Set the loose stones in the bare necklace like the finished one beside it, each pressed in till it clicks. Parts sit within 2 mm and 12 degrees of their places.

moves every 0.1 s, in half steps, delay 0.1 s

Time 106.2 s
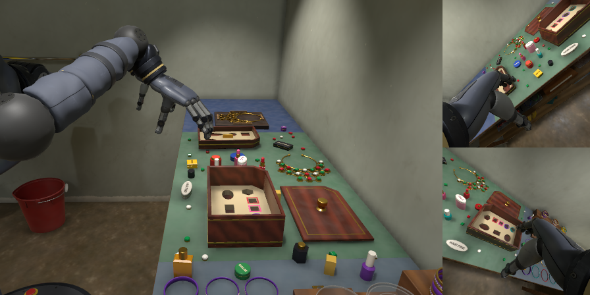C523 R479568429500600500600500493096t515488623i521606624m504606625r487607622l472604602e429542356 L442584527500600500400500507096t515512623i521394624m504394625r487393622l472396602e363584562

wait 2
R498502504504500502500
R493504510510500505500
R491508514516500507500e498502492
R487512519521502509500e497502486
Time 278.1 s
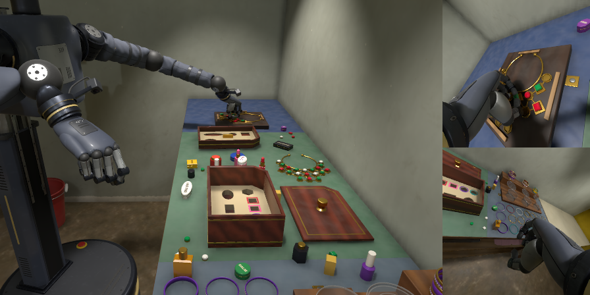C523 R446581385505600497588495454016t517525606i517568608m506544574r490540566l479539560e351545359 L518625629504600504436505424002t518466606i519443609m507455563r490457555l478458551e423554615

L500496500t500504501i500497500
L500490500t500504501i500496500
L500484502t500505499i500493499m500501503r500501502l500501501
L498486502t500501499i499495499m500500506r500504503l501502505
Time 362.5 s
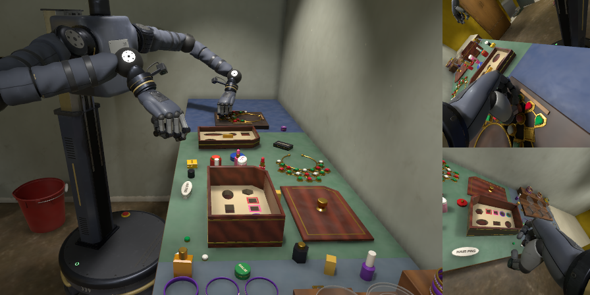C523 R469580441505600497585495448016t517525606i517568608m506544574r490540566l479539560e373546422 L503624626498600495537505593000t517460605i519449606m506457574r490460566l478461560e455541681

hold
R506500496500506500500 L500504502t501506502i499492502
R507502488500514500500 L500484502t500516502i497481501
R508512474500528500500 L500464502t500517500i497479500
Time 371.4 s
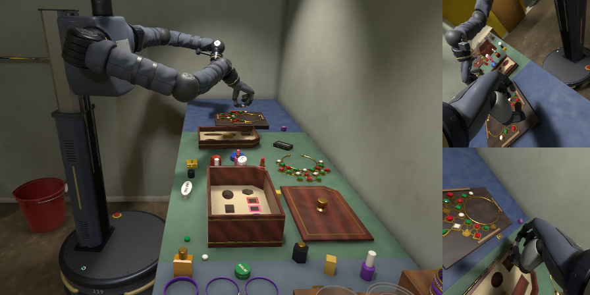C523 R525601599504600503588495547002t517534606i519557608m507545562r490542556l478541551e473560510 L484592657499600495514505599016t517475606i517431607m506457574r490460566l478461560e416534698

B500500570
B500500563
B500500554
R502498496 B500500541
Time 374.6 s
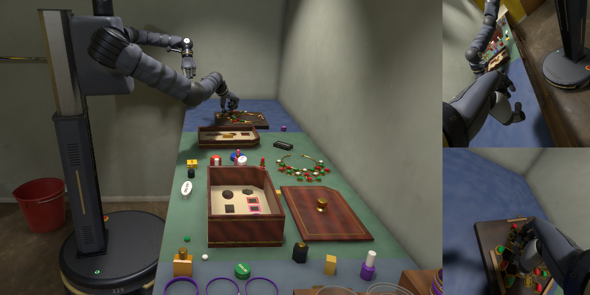C523 R511622643504600503570495571002t517534606i519557608m507545562r490542556l478541551e474574545 L452592683500600495484505599016t517475606i517431607m506457574r490460566l478461560e375534703

R498510500e506494498
R500506500e504494498
Re502494500
hold
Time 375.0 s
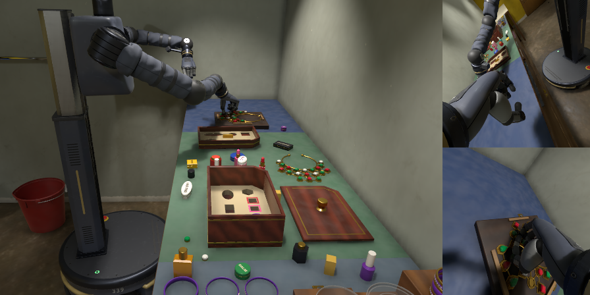C523 R511625643504600504570494571002t517534606i519557608m507545562r490542556l478541551e475573545 L452592683500600495484505599016t517475606i517431607m506457574r490460566l478461560e375534703

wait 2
R500500502t500501499i501497498
Rt500501500i500499500e506490502
R498498502t500498500i500501500
R500496500t500497500i499503500e510486499
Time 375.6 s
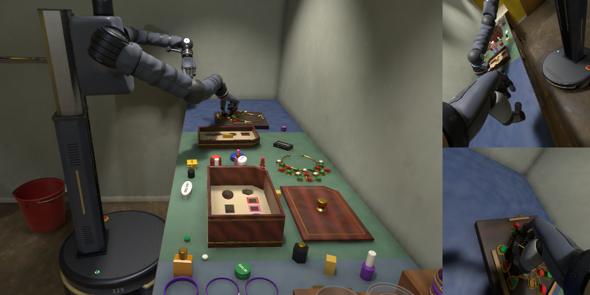C523 R511625643504600504570495571003t517534606i519558608m507545562r490542556l478541551e475572545 L452592683500600495484505599016t517475606i517431607m506457574r490460566l478461560e375534703

R500492498t500496500i500504500e512484497
R504488496t500495500i499506499m500499503r500499502l500499502e512482495
R502492496t500498500m500499507r500497503l501498503
Rm500498507r500499506l500499505
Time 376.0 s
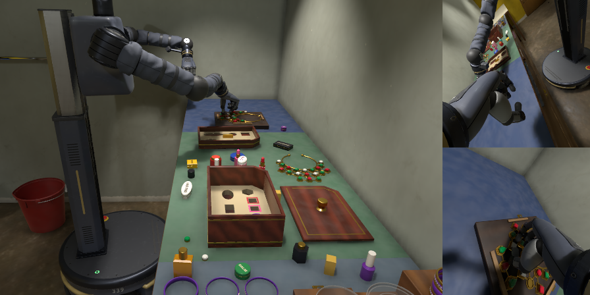C523 R511623643504600504570494571009t517529606i518562608m507544563r490542557l478541552e478568544 L452592683500600495484505599016t517475606i517431607m506457574r490460566l478461560e375534703

Rm500500506r500500504
Rm500500505r500499503l500500502
R500498500t500504500i500496500m500501504r500500505l501500504
Rt500505500r500500504
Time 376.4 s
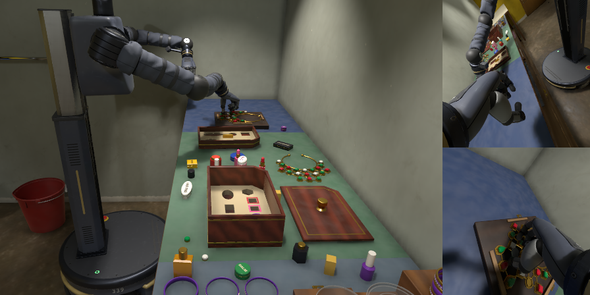C523 R511623643504600504570495571011t517529606i517565608m507543572r490540562l478540556e478568544 L452592683500600495484505599016t517475606i517431607m506457574r490460566l478461560e375534703

R498498500500502502500i501495500e506488500
Ri501495500e508484500
R500500500t500501500i500495500
Rt500502500i500495500
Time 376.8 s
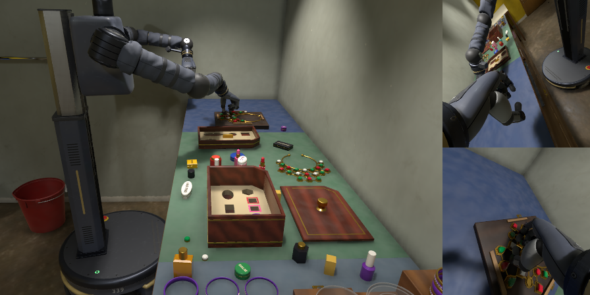C523 R511623643503600503571495571003t517534606i518560608m507544574r490540566l479539560e479566544 L452592683500600495484505599016t517475606i517431607m506457574r490460566l478461560e375534703

Rt500503500i500495500
R500502500i501495500
Rt500503500
R500506500t500503500i500497500
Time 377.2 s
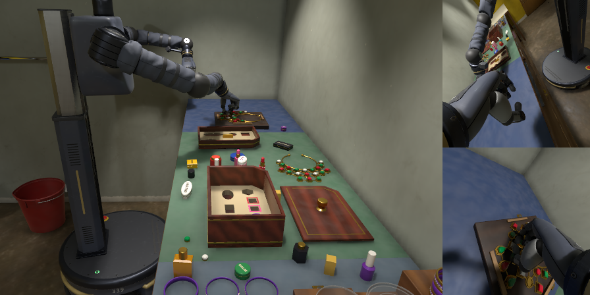C523 R511623643503600503571495571000t517536606i519554608m507544574r490540566l479539560e479566545 L452592683500600495484505599016t517475606i517431607m506457574r490460566l478461560e375534703

R500512500t500503500
R500514498t500504500i500499500
R500518496
R500522496t501503500
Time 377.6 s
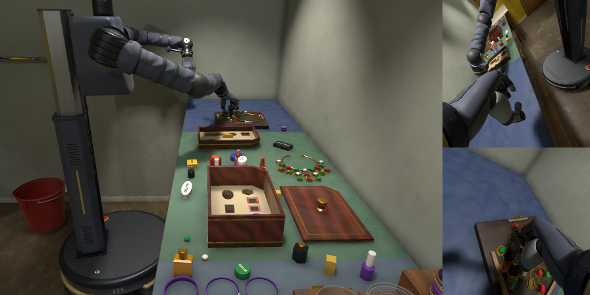C523 R511623643504600504570495571000t517539606i519551607m507544574r490540566l479539560e478567545 L452592683500600495484505599016t517475606i517431607m506457574r490460566l478461560e375534703

R502526498t501500500i500498500
R502526498t501505497i501494497m500500498r500500498l500500498
Rt502509495i502491495m500500497r500500497
Rt502511495i502490495m500500497r500500497l501500497
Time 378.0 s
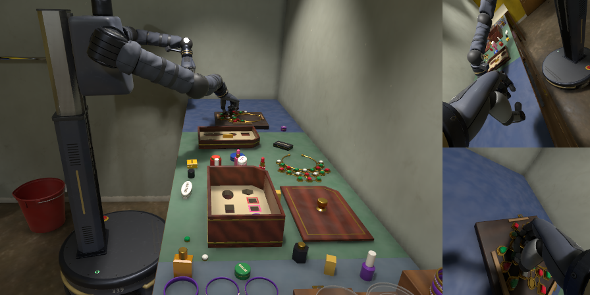C523 R511624643504600505570494571000t517540605i519551606m507544573r490540566l479539559e478567545 L452592682501600495484505599016t517475606i517431607m506457574r490460566l478461560e375534703

R500522496m500500497r500500497
Rm500500497r500500497l501501498
R502502502500500500500m500500497r500500497l500500498
Rm500500497r500500497l500500498
Rm500500497l500500498
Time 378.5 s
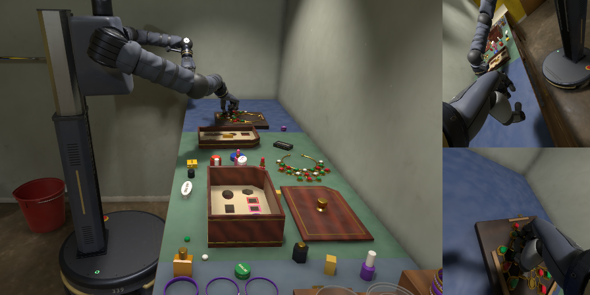C523 R511624643504600504570494571000t517540605i520550606m507544568r490540561l479540555e478567545 L452592683500600495484505599016t517475606i517431607m506457574r490460566l478461560e375534703

Rm500500497r500501497l500501498
R500506498m500500497l500501498
R500500500i502490494l500501498
Rm500501498r500501499
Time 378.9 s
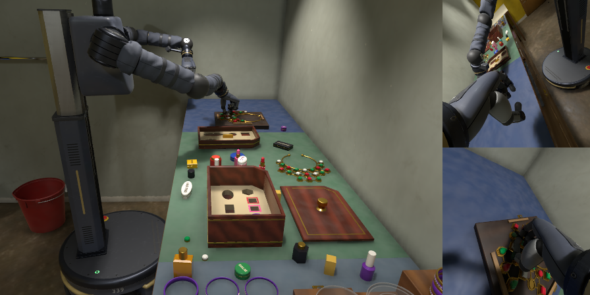C523 R511624644504600505570494571000t517540605i520550607m507544565r490541558l478541553e478567545 L452592683500600495484505599016t517475606i517431607m506457574r490460566l478461560e375534703

Ri502491494l500501499
Rr500501499
Rt502510494i502492494
Rt502504497i501499497m500500502r500500501l501499501
Rt501493500i499511500m499499504r500499504l501498505
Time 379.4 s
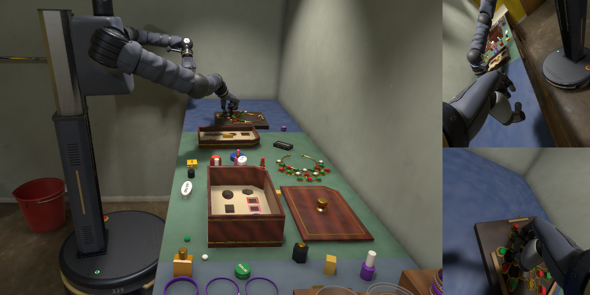C523 R511624644504600504570494571000t517540606i519550607m507545563r490542556l478542551e478567545 L452592683500600495484505599016t517475606i517431607m506457574r490460566l478461560e375534703

Rt500485501i498519501m499497508r500499508l500499505
Rt499484502i498518502m500499508l500499504
Ri498510501m500500506
Rm500501504r500500502l500500502
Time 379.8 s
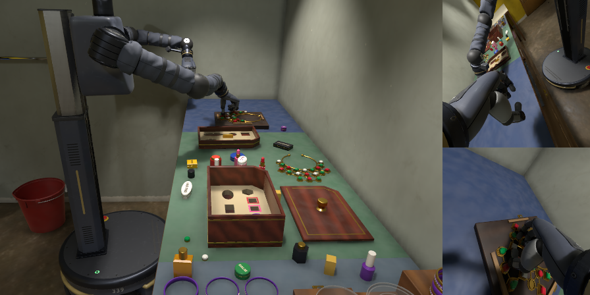C523 R511624644504600504570494571015t517526606i518569608m506543571r490541564l478540557e478567545 L452592683500600495484505599016t517475606i517431607m506457574r490460566l478461560e375534703

Rt500499500r500500502l500500502
Rt500501500i500499500
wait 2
R500492496l501499501
R498484494498500500500e512482495
R500468494e518468493
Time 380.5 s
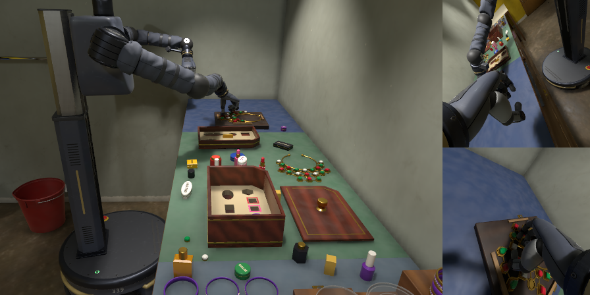C523 R511623644504600504570494571017t517525606i517569608m506544574r490541566l478539559e478567545 L452592683500600495484505599016t517475606i517431607m506457574r490460566l478461560e375534703

R500452496e520464493
R499426490e523462483
R497406478500502502500e524468473
R497400452500504502500
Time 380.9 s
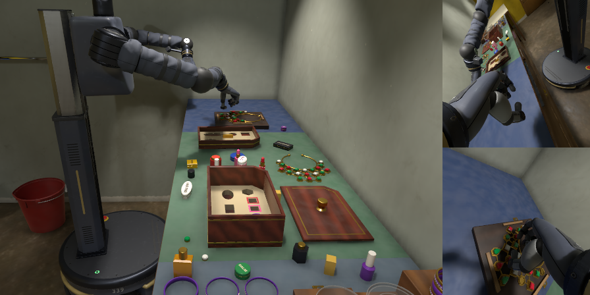C523 R511613642504600504570495571016t517525606i517569608m506544574r490541566l479539560e483560542 L452592683500600495484505599016t517475606i517431607m506457574r490460566l478461560e375534703

R494408424500506500500
R494422399500508500500
R493438385500508502500
R491454377500508502500e519480387
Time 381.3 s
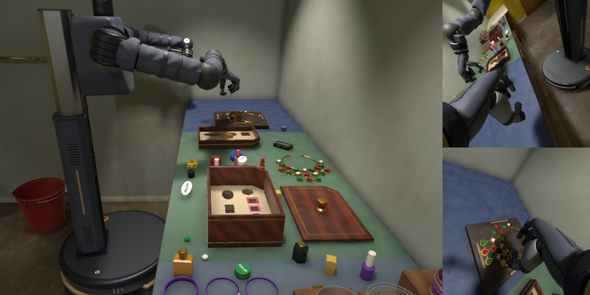C523 R510594628504600504573494568016t517525606i517569608m506544574r490541566l479539560e489554528 L452592683500600495484505599016t517475606i517431607m506457574r490460566l478461560e375534703

R491464373498510500500
R490474371498510502500
R490478369498510502500
R492482369498510502500
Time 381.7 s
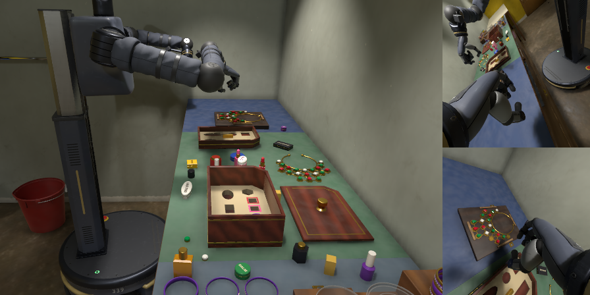C523 R508585601504600504578494563016t517525606i517569608m506544574r490541566l479539560e491551504 L452592683500600495484505599016t517475606i517431607m506457574r490460566l478461560e375534703

R490486369498510502500e469484378
R490490367500510502500
R490492367500510500500
R492494369500510500500
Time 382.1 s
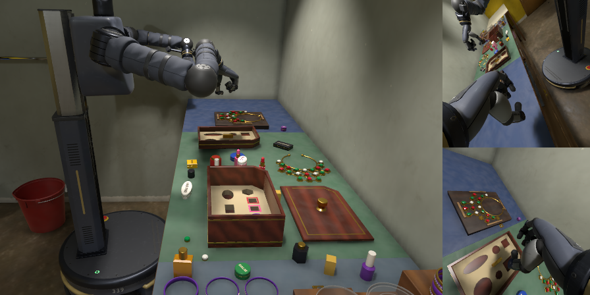C523 R506582574504600503582494557016t517525606i517569608m506544574r490541566l479539560e485549478 L452592683500600495484505599016t517475606i517431607m506457574r490460566l478461560e375534703

R490496369498510502500
R490496369498510502500
R490498369500510502500
R492500369500510500500
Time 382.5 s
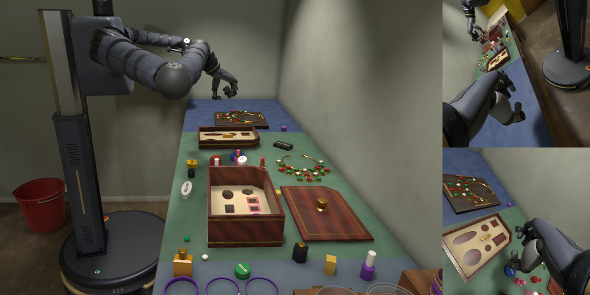C523 R504580546505600503586495550016t517525606i517569608m506544574r490541566l479539560e467544452 L452592683500600495484505599016t517475606i517431607m506457574r490460566l478461560e375534703

R490500369498510500500
R490502369498512500500
R490504369500512502500
R492506369500510502500e372442468
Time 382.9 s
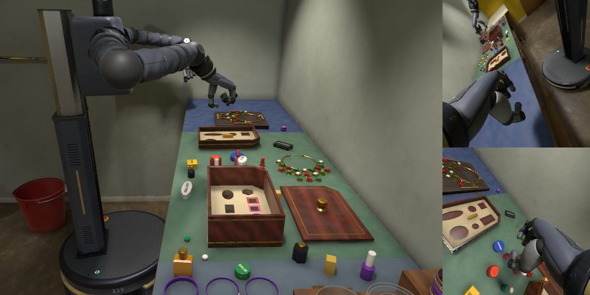C523 R502581518505600502590494544016t517525606i517569608m506544574r490541566l479539560e440533434 L452592683500600495484505599016t517475606i517431607m506457574r490460566l478461560e375534703

R492506369500510500500
R492508369500510500500
R490510369500510500500
R492512369500510500500
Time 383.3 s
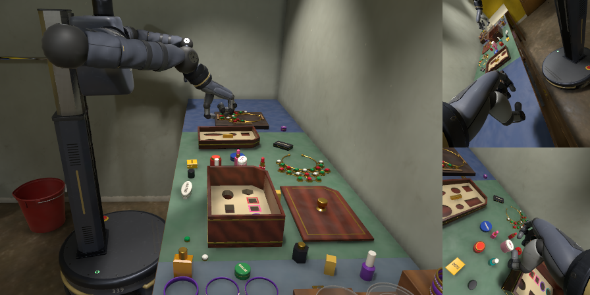C523 R500582490505600502593495537016t517525606i517569608m506544574r490541566l479539560e414521430 L452592683500600495484505599016t517475606i517431607m506457574r490460566l478461560e375534703

R492512369498510500500e437476508
R490514369498510500500e448492507
R490518371500510500500e460504506
R490522371500510500500e472516502
